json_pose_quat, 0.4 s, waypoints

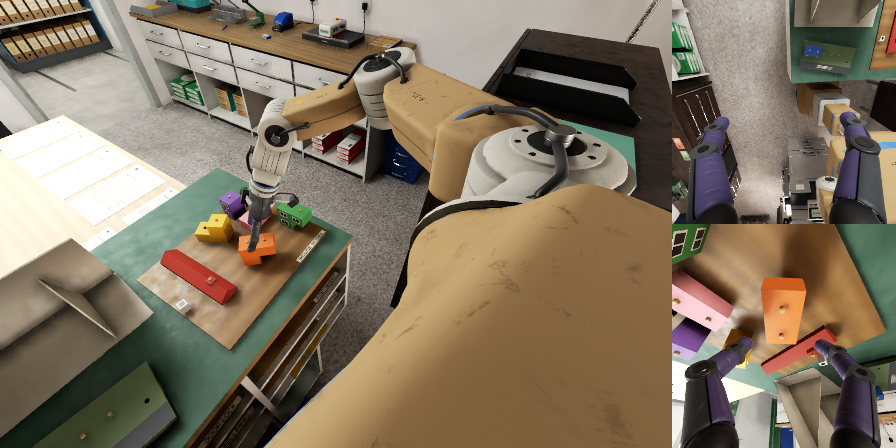R 489 -321 115, 26 27 -93, -71 70 1, 73, tips 0 -45 146, 0 45 147. L 383 424 630, 0 0 -100, 0 -100 0, 126, tips 0 75 146, 0 -74 147. Base. Head -56 49. Camera 61 -66 666, 37 -55 -75, -83 -56 0
{"right": {"position": [0.489, -0.321, 0.115], "rotation": [0.174, -0.377, 0.906, 0.076], "gripper": 0.073, "thumb": [0.000, -0.045, 0.146], "index": [0.000, 0.045, 0.147]}, "left": {"position": [0.383, 0.424, 0.630], "rotation": [0.000, 1.000, 0.000, 0.000], "gripper": 0.126, "thumb": [0.000, 0.075, 0.146], "index": [0.000, -0.074, 0.147]}, "base": [0.000, 0.000, 0.000], "head": [-0.974, 0.848]}

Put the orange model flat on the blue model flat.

{"right": {"position": [0.490, -0.321, 0.106], "rotation": [0.175, -0.368, 0.910, 0.071], "gripper": 0.067, "thumb": [0.000, -0.040, 0.146], "index": [0.000, 0.041, 0.147]}, "left": {"position": [0.383, 0.425, 0.630], "rotation": [0.000, 1.000, 0.000, -0.001]}, "base": [0.000, 0.000, -0.001], "head": [-0.968, 0.848]}
